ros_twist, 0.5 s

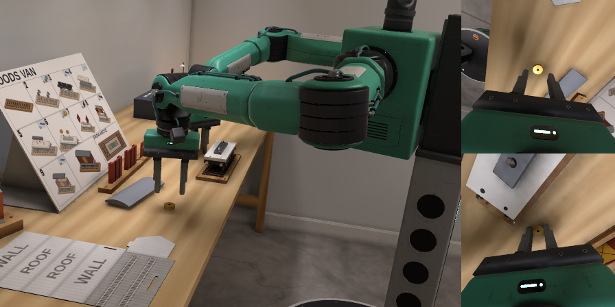R 510 186 13, 0 0 -100, 35 94 0, 24. L 365 542 52, 0 0 -100, 87 50 0, 41. Base. Camera -179 1354 463, 42 -85 -32, -88 -47 8

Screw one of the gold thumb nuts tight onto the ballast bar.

right_twist: {linear: {x: -0.001, y: 0.001, z: 0.058}, angular: {x: 0.00, y: 0.00, z: 0.00}}
right_gripper: {position: 0.019}
left_twist: {linear: {x: 0.000, y: 0.000, z: 0.000}, angular: {x: 0.00, y: 0.00, z: 0.00}}
left_gripper: {position: 0.041}
cmd_vel: {linear: {x: 0.000, y: 0.000}, angular: {z: 0.000}}
